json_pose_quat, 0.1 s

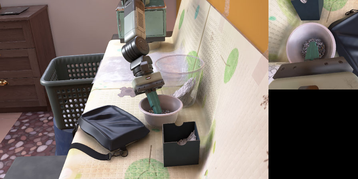R 796 56 43, 61 30 -74, 36 -93 -8, 0. Camera 1606 41 534, -89 -6 -45, -4 100 -6
{"arm": {"position": [0.796, 0.056, 0.043], "rotation": [0.102, -0.918, -0.159, -0.348], "gripper": 0.000}}

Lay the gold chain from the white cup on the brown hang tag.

{"arm": {"position": [0.797, 0.055, 0.051]}}
